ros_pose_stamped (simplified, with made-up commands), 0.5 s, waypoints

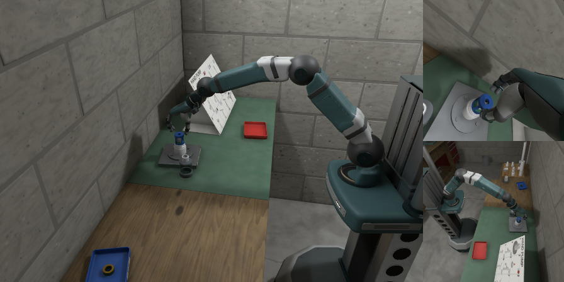R 708 -258 898, 3 -1 -100, 92 -39 4, 49, tips 15 16 124, 21 79 125, 4 80 125. Base. Camera 566 937 1572, 1 -85 -52, -100 -1 0
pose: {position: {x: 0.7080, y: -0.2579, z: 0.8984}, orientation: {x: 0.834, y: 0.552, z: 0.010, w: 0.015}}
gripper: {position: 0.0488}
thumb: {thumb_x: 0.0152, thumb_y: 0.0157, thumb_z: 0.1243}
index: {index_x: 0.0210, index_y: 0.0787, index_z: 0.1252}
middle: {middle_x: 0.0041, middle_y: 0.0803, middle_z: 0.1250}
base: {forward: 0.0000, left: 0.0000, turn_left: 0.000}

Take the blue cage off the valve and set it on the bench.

pose: {position: {x: 0.7074, y: -0.2584, z: 0.8817}, orientation: {x: 0.834, y: 0.552, z: 0.010, w: 0.015}}
gripper: {position: 0.0371}
thumb: {thumb_x: 0.0156, thumb_y: 0.0196, thumb_z: 0.1240}
index: {index_x: 0.0210, index_y: 0.0731, index_z: 0.1250}
middle: {middle_x: 0.0042, middle_y: 0.0735, middle_z: 0.1249}
base: {forward: 0.0000, left: 0.0000, turn_left: -0.001}
